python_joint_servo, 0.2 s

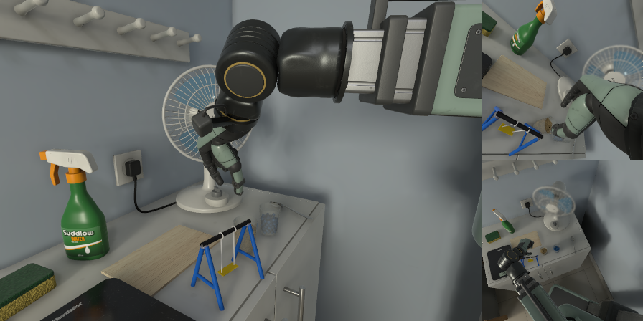R joints 26 92 12 12 -39 -73 37, 430 -315 173, -29 -17 -94, 43 -90 3, 24, tips 15 20 124, 15 74 126, 6 44 74, -10 40 66. Torso joints 620. Camera 521 129 334, -24 -94 -25, -97 25 0
arm.servo_j([0.459, 1.608, 0.012, 0.012, -0.675, -1.270, 0.654])
arm.gripper.move(0.024)
arm.move_thumb(0.015, 0.020, 0.124)
arm.move_index(0.015, 0.074, 0.126)
arm.move_middle(0.006, 0.044, 0.074)
arm.move_ring(-0.010, 0.040, 0.066)
torso.move(0.620)

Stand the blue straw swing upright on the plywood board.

arm.servo_j([0.304, 1.530, 0.013, 0.013, -0.870, -1.314, 0.758])
arm.move_thumb(0.015, 0.019, 0.124)
arm.move_middle(0.006, 0.044, 0.075)
arm.move_ring(-0.010, 0.040, 0.067)
